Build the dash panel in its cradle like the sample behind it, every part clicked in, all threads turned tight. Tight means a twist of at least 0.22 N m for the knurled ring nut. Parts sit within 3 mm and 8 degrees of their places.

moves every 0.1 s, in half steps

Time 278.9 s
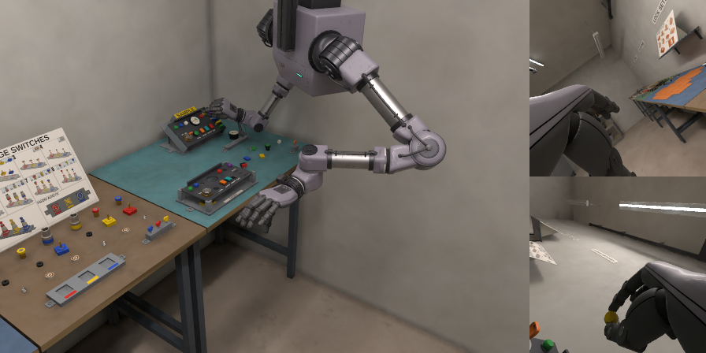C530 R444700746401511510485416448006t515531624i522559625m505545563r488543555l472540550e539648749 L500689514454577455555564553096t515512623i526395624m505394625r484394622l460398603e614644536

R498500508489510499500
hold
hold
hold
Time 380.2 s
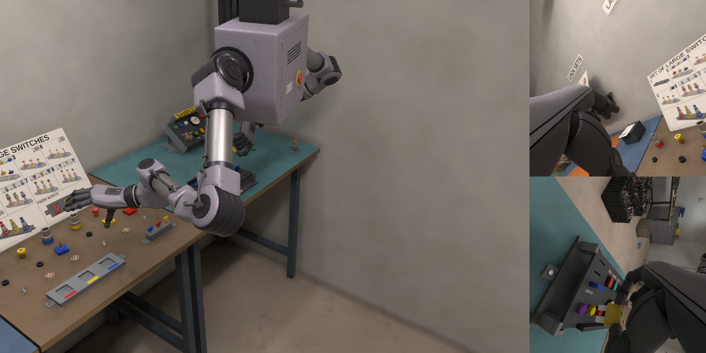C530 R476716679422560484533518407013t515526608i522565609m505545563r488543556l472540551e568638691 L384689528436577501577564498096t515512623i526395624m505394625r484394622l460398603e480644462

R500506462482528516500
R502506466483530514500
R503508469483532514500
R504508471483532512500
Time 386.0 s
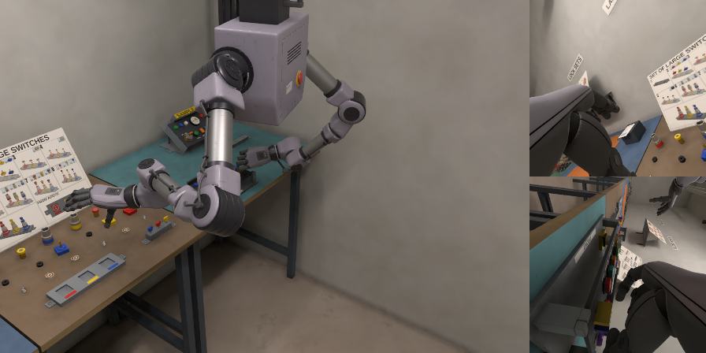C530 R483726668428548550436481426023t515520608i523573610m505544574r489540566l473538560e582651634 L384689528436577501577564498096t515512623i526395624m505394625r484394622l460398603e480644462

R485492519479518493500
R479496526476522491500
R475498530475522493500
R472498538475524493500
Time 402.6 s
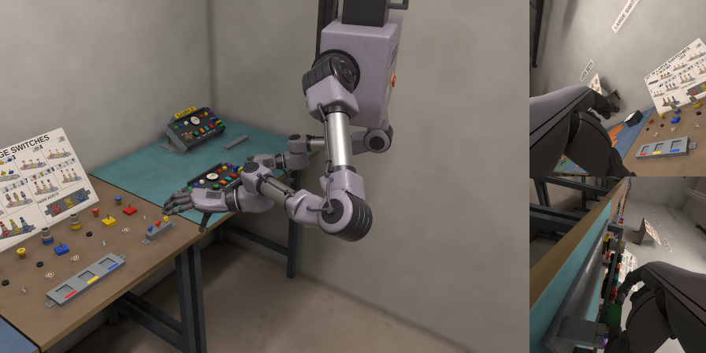C530 R488730664426538555435480426013t515526608i522564610m505545563r488543556l472540551e608677632 L451689523436577501577564499096t515512623i526395624m505394625r484394622l460398603e548644457

hold
Rt500499500i500501500
Rt500499500i500501500
Rt500497500i500503500
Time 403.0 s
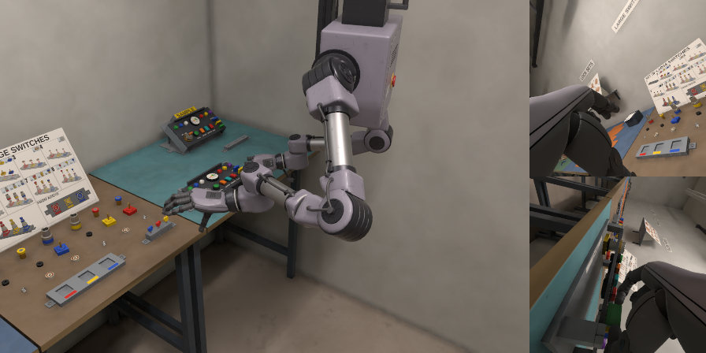C530 R488730664426538555435480426016t515524609i523566610m505545563r488543556l472540551e608677632 L451689523436577501577564499096t515512623i526395624m505394625r484394622l460398603e548644457

Rt500492501i501508500m500499503r500499503l500499502
Rt501494500i501507500m500499506r500499505l500499504
Rt500498500i500504500r500499505l500499504
Rt500502499m500500506r500499506l500499505
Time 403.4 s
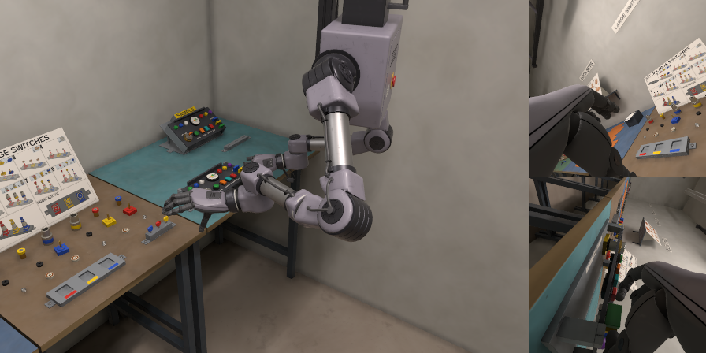C530 R488730664426538555435480426025t515518609i523573610m505544568r488542561l473539555e608677632 L451689523436577501577564499096t515512623i526395624m505394625r484394622l460398603e548644457

Rm500500506r500499505l500499504
Rr500499504l500499504
hold
hold
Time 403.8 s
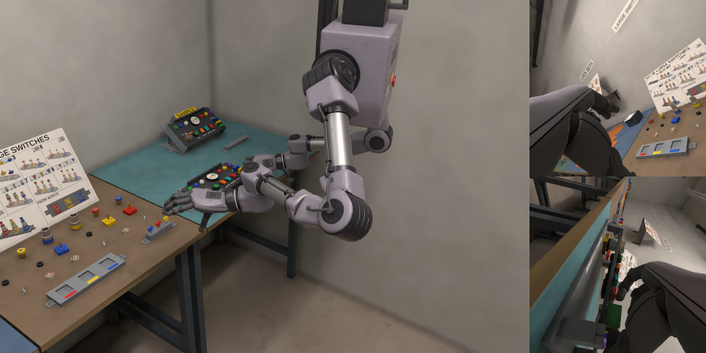C530 R488730664426538555435480427023t515520608i523573610m505544574r489540565l473538559e608678632 L451689523436577501577564499096t515512623i526395624m505394625r484394622l460398603e548644457

R500492500
R500482500
R500468500
R500460500
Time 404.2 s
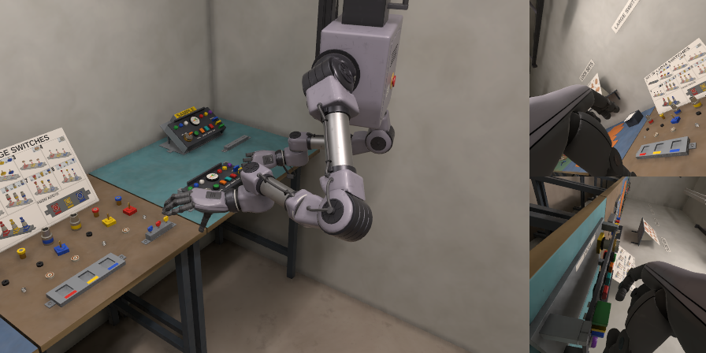C530 R488725664426538555435480426023t515520608i523573610m505544574r489540566l473538559e609677630 L451689523436577501577564499096t515512623i526395624m505394625r484394622l460398603e548644457

R500472500
hold
hold
hold
Rt504502501i500503501m500500501
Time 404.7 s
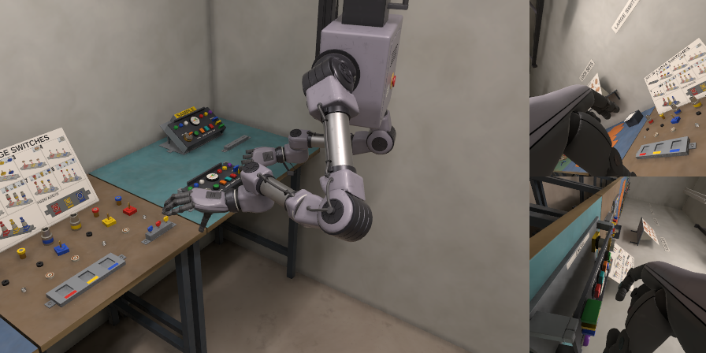C530 R488722664426538555435480427023t515520608i523573610m505544574r489540566l473538559e609677628 L451689523436577501577564499096t515512623i526395624m505394625r484394622l460398603e548644457

Rt526517504i501518507m500499515r500499507l500499502
Rt545537496i504545503m500529546r500508534l501498514
Rt545556481i505555492m500581544r497549553l496522540
Rt525563466i505547481m500602514r492593531l487566537
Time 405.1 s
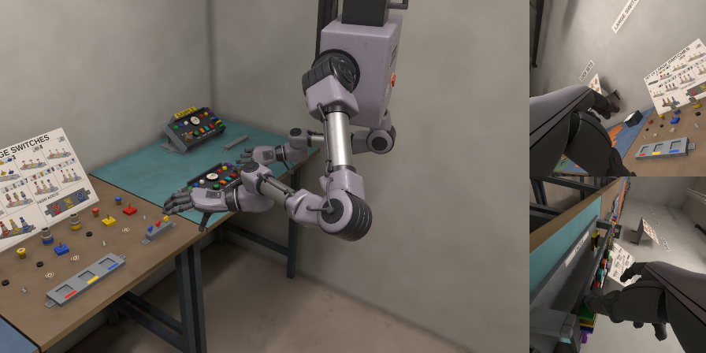C530 R488722665426538555435480426031t566564601i528625611m505595627r487565615l472545590e610677628 L451690524436577501577564499096t515512623i526395624m505394625r484394622l460398603e548644458

Rt499550468i502521488m500576486r491594496l483580512
Ri501509493r494558477
Rt494508495i500499502m500506494r498516489l495522487
Rt497494505i497478517m500479512r500496504l499503497
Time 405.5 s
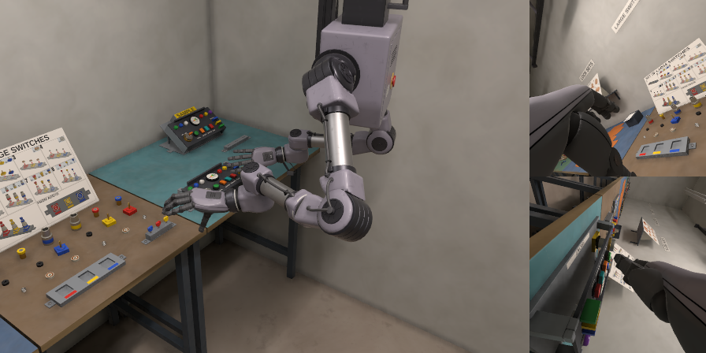C530 R488722664426538555435480427026t559601576i530638603m505646609r480642601l457617591e609677628 L451689523436577501577564499096t515512623i526395624m505394625r484394622l460398603e548644457

Rt495480512i494446528m500432515r505452521l504483509
Rt484467512i492423521m500404482r508411500l512442508
Rt472457504i493432506m500424455r507411462l515427481
Rt471462495i496459497m500466453r504448451l511444461
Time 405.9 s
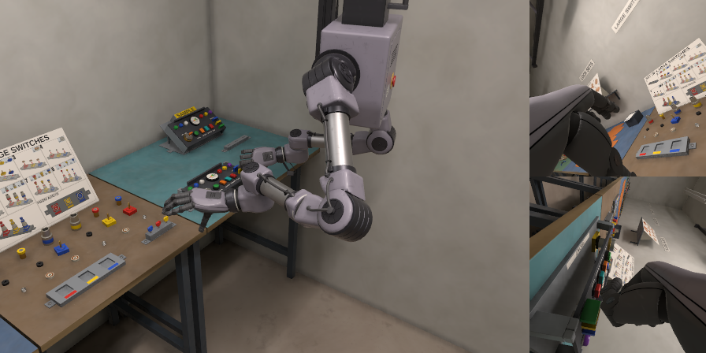C530 R488722664426538555435480427000t543570588i522565629m505550598r488553603l469560598e609677628 L451689523436577501577564499096t515512623i526395624m505394625r484394622l460398603e548644457

Rt479475495m500495480r501486468
Rt489488494i500496499m500499494r500498490
Rt493497496i500502501m500499498r500500494l500499494
R501498503494496495500t493498497r500501495l500500496
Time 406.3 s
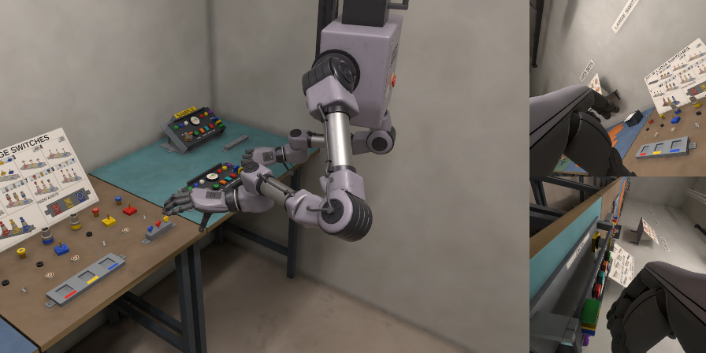C530 R488722664426539555435480426000t524545583i520548625m505544575r489539568l473537562e609677628 L451689523436577501577564499096t515512623i526395624m505394625r484394622l460398603e548644457

R504494506484492486500t499499498i500499500
R506490511477490478500t499499498
R507490514476488476500t499500498
R508490517475488478500t498500499
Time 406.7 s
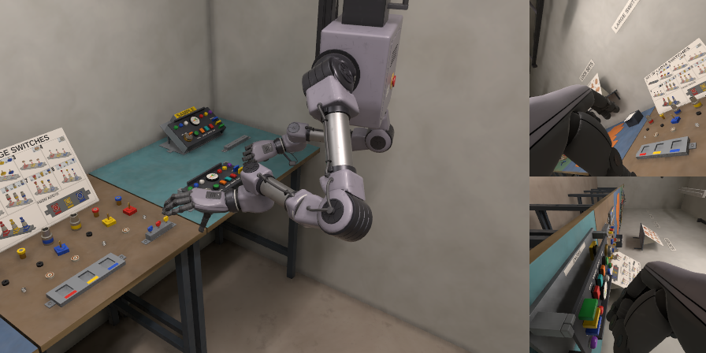C530 R489721666428555543438478425000t523544581i520547624m505543575r489540566l473537560e609677632 L451689523436577501577564499096t515512623i526395624m505394625r484394622l460398603e548644457

R511488518475488478500
R512486521476488476500
R512486523476488476500
R512486521476488476500
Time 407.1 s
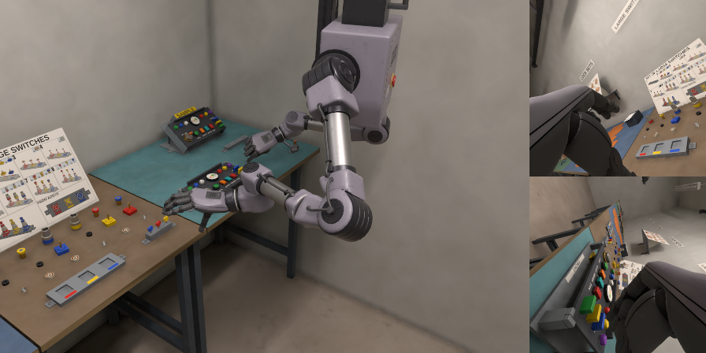C530 R492719670438575523441474423000t521544581i520547624m505543575r489540566l473537560e609676647 L451689523436577501577564499096t515512623i526395624m505394625r484394622l460398603e548644457

R514486522475488478500
R513488524476488476500
R513488524476488476500
R512488523476488476500
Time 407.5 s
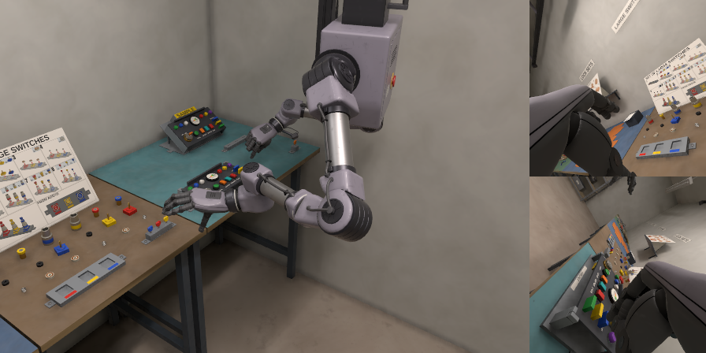C530 R496717674451587503443471423000t521544581i520547624m505543575r489540566l473537560e607672663 L451689523436577501577564499096t515512623i526395624m505394625r484394622l460398603e548644457

R512488521476488476500
R509488519476488476500
R506492516476488476500
R504494515476486476500
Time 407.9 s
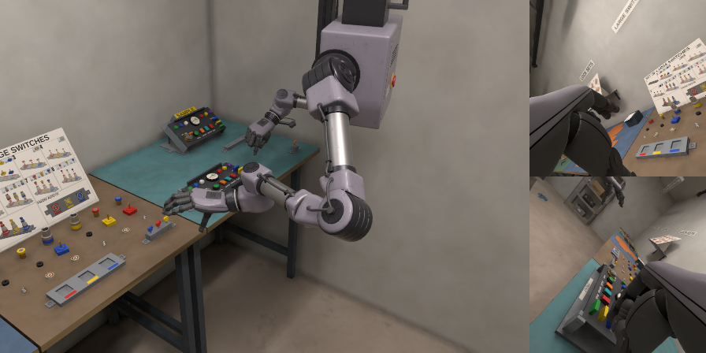C530 R498715677466593486444468423000t521544581i520547624m505543575r489540566l473537560e600668675 L451689523436577501577564499096t515512623i526395624m505394625r484394622l460398603e548644457

R502494514477486474500
R500496509482490481500
R499498502
hold
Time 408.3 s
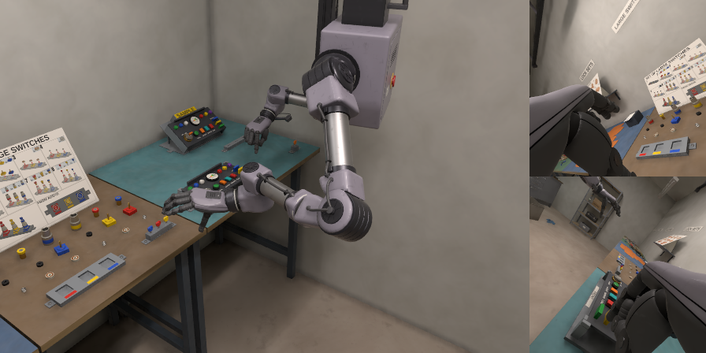C530 R499714678480594472446466423000t521544581i520547624m505543575r489540566l473537560e591668678 L451689523436577501577564499096t515512623i526395624m505394625r484394622l460398603e548644458

hold
hold
hold
B501501500
B504509500
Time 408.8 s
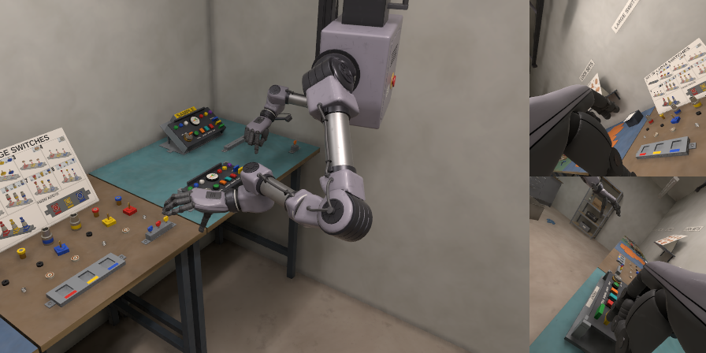C530 R499714678480594472446466423000t521544581i520547624m505543575r489540566l473537560e591668678 L451689523436577501577564499096t515512623i526395624m505394625r484394622l460398603e548644457

B508523499
R495500496498500499500 B511535499
B513539499
B511533500
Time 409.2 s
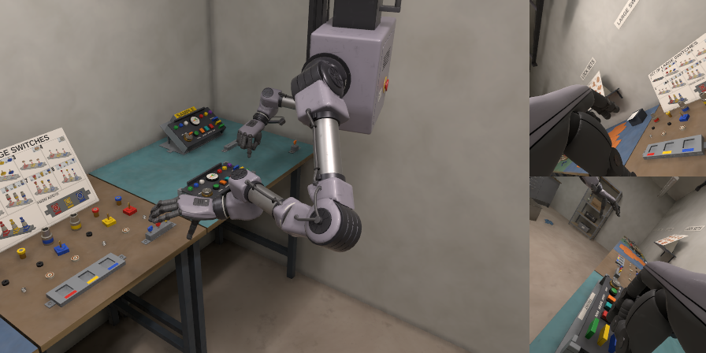C530 R491714668480594472445465424000t521544581i520547624m505543575r489540566l473537560e583668668 L443689513436577501577564498096t515512623i526395624m505394625r484394622l460398603e539644447

B506518500
hold
hold
hold
